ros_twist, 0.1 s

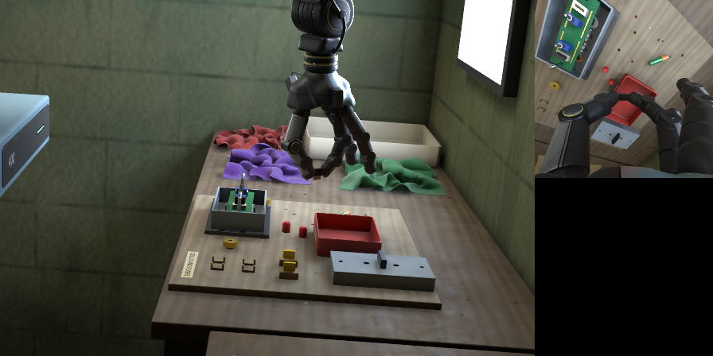R 643 297 941, 6 4 -100, 90 44 7, 14, tips 0 -20 176, 30 95 176, 0 17 178, -30 95 176. Camera 444 -1261 1326, 7 96 -26, 100 -5 7

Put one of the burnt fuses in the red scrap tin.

twist: {linear: {x: 0.150, y: -0.098, z: -0.089}, angular: {x: 0.01, y: -0.02, z: 0.59}}
gripper: {position: 0.001}
thumb: {thumb_x: 0.000, thumb_y: 0.000, thumb_z: 0.000}
index: {index_x: 0.000, index_y: 0.000, index_z: 0.000}
middle: {middle_x: 0.000, middle_y: 0.000, middle_z: 0.000}
ring: {ring_x: 0.000, ring_y: 0.000, ring_z: 0.000}
